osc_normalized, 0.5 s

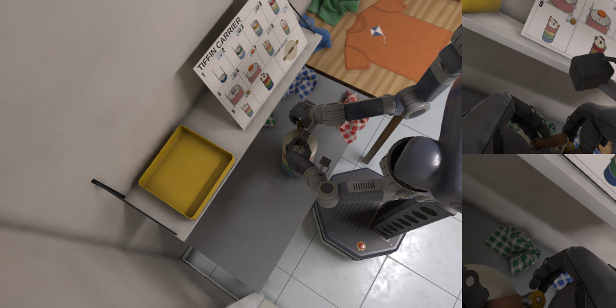R 434 55 255, 0 0 -100, 98 -20 0, 24, tips 11 25 123, 24 63 124, 7 66 126, -10 43 56, -22 41 51. L 384 140 302, 30 -83 -47, -94 -34 0, 10, tips 15 -34 124, 24 -60 125, 5 -59 125, -10 -43 56, -22 -42 51. Base. Camera 207 579 1484, 29 -21 -93, -82 -55 -13

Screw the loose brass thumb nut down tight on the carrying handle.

[-0.001, 0.002, -0.001, 0.005, 0.002, 0.331, 0.41, 0.013, 0.010, 0.006, 0.000, 0.016, 0.005, -0.006, -0.004, 0.002, 0.001, -0.014, 0.039, -0.003, -0.005, 0.024, 0.000, 0.002, 0.000, 0.000, 0.000, 0.000, 1.00, 0.000, 0.000, 0.000, 0.000, 0.000, 0.000, 0.000, 0.000, 0.000, 0.000, 0.000, 0.000, 0.000, 0.000, 0.000, 0.000, 0.000, 0.000]
